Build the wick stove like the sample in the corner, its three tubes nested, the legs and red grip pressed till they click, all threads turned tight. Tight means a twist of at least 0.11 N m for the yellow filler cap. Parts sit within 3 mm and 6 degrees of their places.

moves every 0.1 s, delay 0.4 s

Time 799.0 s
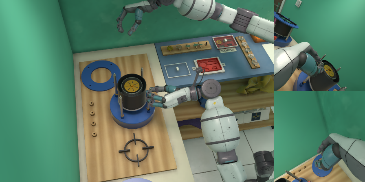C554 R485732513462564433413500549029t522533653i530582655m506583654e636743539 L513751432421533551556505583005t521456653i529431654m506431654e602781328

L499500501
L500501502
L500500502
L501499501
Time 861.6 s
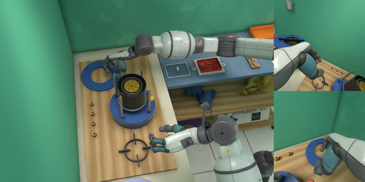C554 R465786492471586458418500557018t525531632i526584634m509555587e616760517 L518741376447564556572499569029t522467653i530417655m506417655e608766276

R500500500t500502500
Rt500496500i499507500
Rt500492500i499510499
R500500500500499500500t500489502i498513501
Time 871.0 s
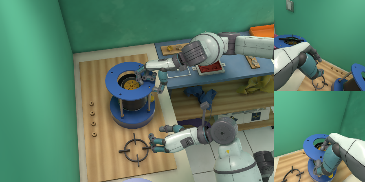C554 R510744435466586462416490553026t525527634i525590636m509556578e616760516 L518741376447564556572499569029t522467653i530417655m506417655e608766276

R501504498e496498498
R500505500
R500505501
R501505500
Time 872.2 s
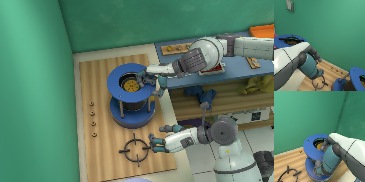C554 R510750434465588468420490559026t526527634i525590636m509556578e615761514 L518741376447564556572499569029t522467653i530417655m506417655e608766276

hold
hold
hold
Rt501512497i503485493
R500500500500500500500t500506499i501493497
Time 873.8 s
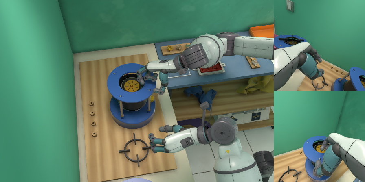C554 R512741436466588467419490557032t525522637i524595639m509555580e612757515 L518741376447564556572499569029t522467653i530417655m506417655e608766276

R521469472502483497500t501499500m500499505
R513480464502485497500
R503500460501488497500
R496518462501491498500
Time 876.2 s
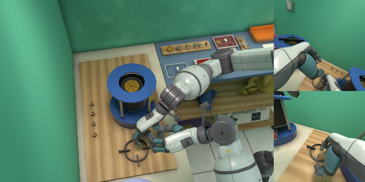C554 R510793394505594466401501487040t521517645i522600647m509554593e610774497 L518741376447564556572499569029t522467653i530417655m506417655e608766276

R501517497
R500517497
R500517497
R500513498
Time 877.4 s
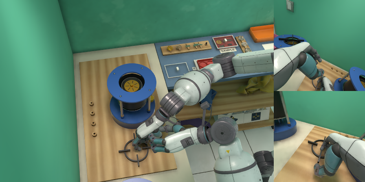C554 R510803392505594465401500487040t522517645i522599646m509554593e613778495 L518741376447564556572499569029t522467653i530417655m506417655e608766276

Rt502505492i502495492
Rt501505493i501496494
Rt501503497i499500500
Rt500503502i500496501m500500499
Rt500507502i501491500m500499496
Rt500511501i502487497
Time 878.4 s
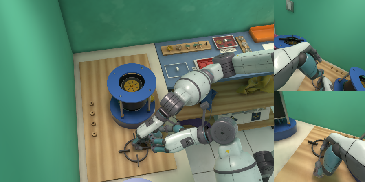C554 R510804392505594465401500487029t524523638i524593638m509554590e613778495 L518741376447564556572499569029t522467653i530417655m506417655e608766276

Rm500500496
R500496500
R500488500m500500496
R499473502e492489504
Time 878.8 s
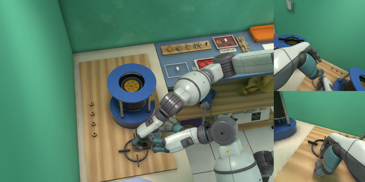C554 R510804392505594466401500487029t524524637i524592638m509554586e613778495 L518741376447564556572499569029t522467653i530417655m506417655e608766276

R499458503e487483506
R499448505500499500500m500501498
R500445505
R500444505500499500500
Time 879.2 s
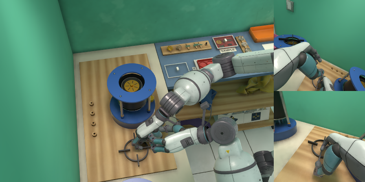C554 R511801392505594465401501487029t524524637i524592638m509554581e612776496 L518741376447564556572499569029t522467653i530417655m506417655e608766276

R500444505500498500500
R499444506e482475503
R499444505e481473502
R499443505500499500500
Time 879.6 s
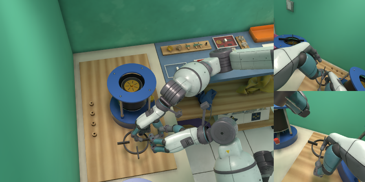C554 R510776394505594465401500486029t524524637i524592638m509555579e605768498 L518741376447564556572499569029t522467653i530417655m506417655e608766276

R499444505
R499444505500499500500
R500444505500498500500
R500444505
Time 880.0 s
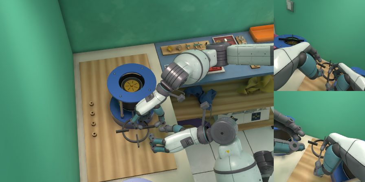C554 R510755396506594466401500485029t524524637i524592638m509555579e597757498 L518741376447564556572499569029t522467653i530417655m506417655e608766276

R499445505
R499448509500499500500
R499454515e490472503
R497468527500499500500e499479513
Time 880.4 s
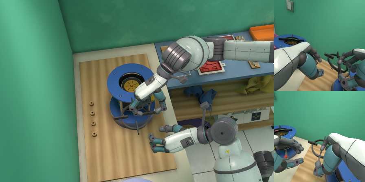C554 R510729399506594466402500483029t524524637i524592638m509555579e589746496 L518741376447564556572499569029t522467653i530417655m506417655e608766276

R495484542500499500500
R495495552
R495499556500499500500
R495501555
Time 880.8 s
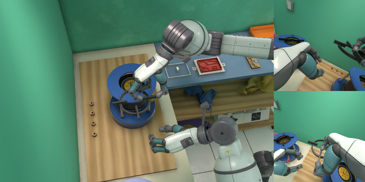C554 R510710405507594466402501481029t524524637i524592638m509555579e585735497 L518741376447564556572499569029t522467653i530417655m506417655e608766276

R495503553500499501500
R495513545500499500500
R497527534500499500500
R498542523500499500500
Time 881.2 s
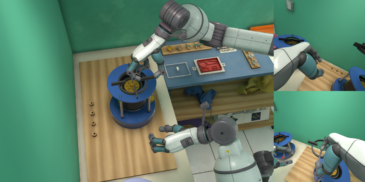C554 R508709428508594466402501480029t524524637i524592638m509555579e593734509 L518741376447564556572499569029t522467653i530417655m506417655e607766276

R498550518
R498551514500499500500
R499549513
R500540509
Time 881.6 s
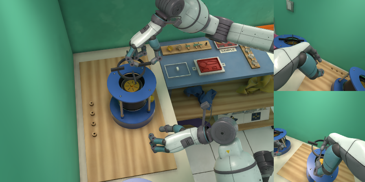C554 R507719444508594466402500478029t524524637i524592638m509555579e603739518 L518741376447564556572499569029t522467653i530417655m506417655e608766276

R500526505
R500512501
R500504500
hold
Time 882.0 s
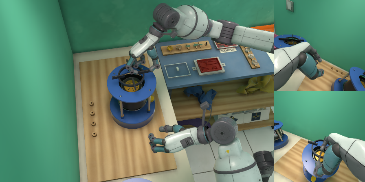C554 R506740449509594466403501477029t524524637i524592638m509555579e612748522 L518741376447564556572499569029t522467653i530417655m506417655e607766276

R500499500
R500500500500499501500
hold
R500499500
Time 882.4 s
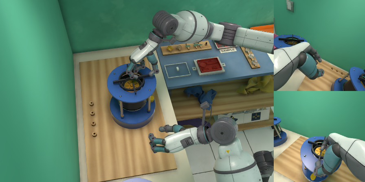C554 R506743449509594466403501477029t524524637i524592638m509555579e614749522 L518741376447564556572499569029t522467653i530417655m506417655e607766276

R500500500
R501501501
R501503501
R501504501
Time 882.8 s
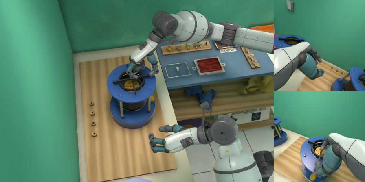C554 R506743449508594466403500477029t524524637i524592638m509555579e614749522 L518741376447564556572499569029t522467653i530417655m506417655e607766276

R501505500
R500505500
R500504500
R500504500
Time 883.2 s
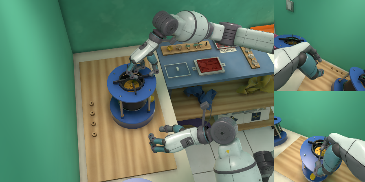C554 R506745450508594466403500477029t524524637i524592638m509555579e614750522 L518741376447564556572499569029t522467653i530417655m506417655e607766276

R500503500
hold
hold
R500502500t500508499i501492498m500501500
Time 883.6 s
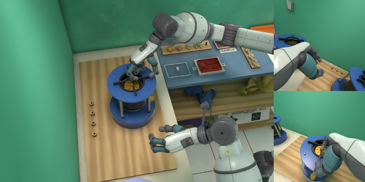C554 R506747450508594466403500477029t524524637i524592638m509555579e615751523 L518741376447564556572499569029t522467653i530417655m506417655e607766276

R500501500500499500500t500503500i500497500m500501500
R500495501t500500501i500500501m500499500e499495502
R499488502t500499502i500500502m500499500
R500478506t498499502i500500502
R503473510t499499503i499500503
R510474520500501500500t499498504i499503505m500500504
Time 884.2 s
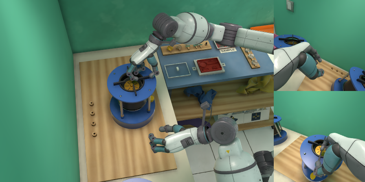C554 R506745450509594466403500476031t524523638i524594639m509555579e615750523 L518741376447564556572499569029t522467653i530417655m506417655e608766276

R518480528t499497503i498504504m500500507
R524486536500500500500m500498509
R527490540t500498501m500499509
R527491540i500501500m500500507
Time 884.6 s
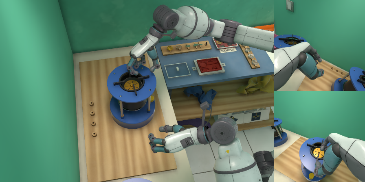C554 R509735456508594466403500477034t523521642i523596643m509554581e615745525 L518741376447564556572499569029t522467653i530417655m506417655e608766276

R526491537
R520493528t500499500m500501502
R513496519
R506499509
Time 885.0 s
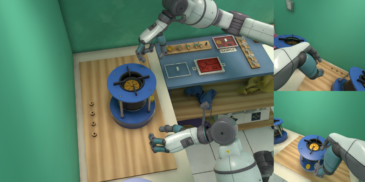C554 R519731470508594466403499476036t522519643i522598645m509553590e628740536 L518741376447564556572499569029t522467653i530417655m506417655e608766276

hold
hold
hold
hold
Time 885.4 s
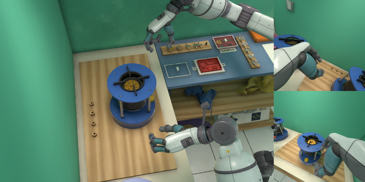C554 R525729479508594466403500476038t523518643i522598645m509554592e636737542 L518741376447564556572499569029t522467653i530417655m506417655e608766276

hold
hold
hold
hold
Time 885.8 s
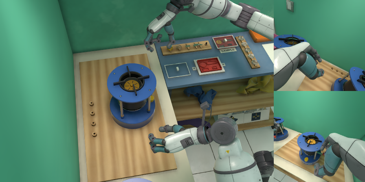C554 R525729479508594466403500476038t523518643i522598645m509554592e636737542 L518741376447564556572499569029t522467653i530417655m506417655e608766276

hold
hold
hold
hold
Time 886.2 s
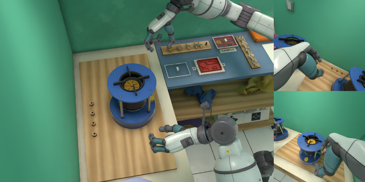C554 R525729479508594466403500476038t523518643i522598645m509554592e636737542 L518741376447564556572499569029t522467653i530417655m506417655e608766276

hold
hold
hold
hold
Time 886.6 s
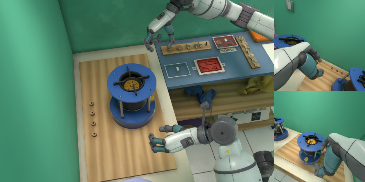C554 R525729479508594466403500476038t523518643i522598645m509554592e636737542 L518741376447564556572499569029t522467653i530417655m506417655e608766276

done
